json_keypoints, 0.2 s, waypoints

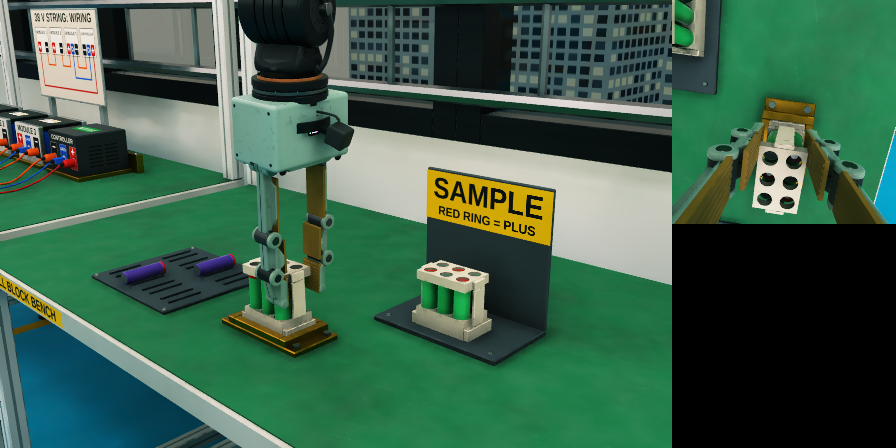R 333 -672 886, 6 -4 -100, 1 100 -4, 50. Camera -346 -86 1231, 69 -67 -29, -70 -71 -2
{"arm": {"points": [325.5, -666.8, 1005.4, 332.6, -707.0, 887.3, 333.0, -637.0, 884.2]}}

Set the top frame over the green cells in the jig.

{"arm": {"points": [323.0, -667.1, 1005.2, 332.3, -704.1, 887.0, 332.8, -640.0, 884.4]}}
